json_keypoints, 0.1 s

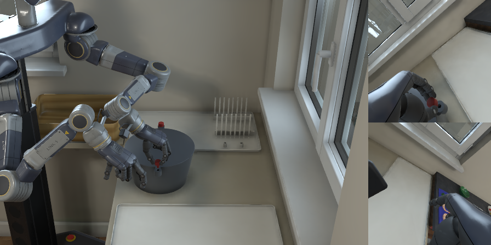R 503 -198 256, 0 0 -100, 98 17 0, 96, tips 15 -13 123, 24 106 124, 6 106 125, -10 40 66, -21 39 60. L 495 24 183, 6 3 -100, -90 -42 -7, 13, tips 15 -33 124, 24 -60 125, 7 -62 125, -10 -43 56, -22 -42 51. Base. Camera 1192 -1251 1206, -36 78 -51, 90 43 1
{"right": {"points": [503.2, -197.8, 376.2, 446.2, -207.9, 256.2, 560.4, -187.7, 256.2], "thumb": [15.0, -12.5, 122.6], "index": [23.7, 105.7, 124.3], "middle": [6.3, 106.1, 125.3], "ring": [-9.8, 40.4, 65.7], "little": [-21.2, 39.2, 59.7]}, "left": {"points": [487.3, 21.1, 302.3, 479.9, 17.3, 181.5, 509.6, 31.2, 183.7], "thumb": [15.0, -33.0, 123.9], "index": [23.9, -60.1, 124.8], "middle": [6.9, -61.6, 125.3], "ring": [-10.2, -43.1, 56.0], "little": [-21.9, -41.6, 51.0]}, "base": [0.0, 0.0, 0.000]}

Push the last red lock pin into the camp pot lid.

{"right": {"points": [503.3, -197.6, 376.2, 446.2, -207.9, 256.2, 560.4, -187.6, 256.2], "thumb": [15.0, -12.6, 122.6], "index": [23.6, 105.9, 124.6], "middle": [6.2, 106.3, 125.2], "ring": [-9.9, 40.5, 65.6], "little": [-20.9, 39.3, 59.7]}, "left": {"points": [486.9, 21.7, 296.8, 486.1, 20.5, 176.4, 504.2, 28.9, 177.9], "thumb": [16.3, -55.7, 115.0], "index": [21.9, -50.9, 121.7], "middle": [6.0, -48.4, 119.2], "ring": [-10.7, -42.7, 55.5], "little": [-21.5, -41.6, 51.0]}}
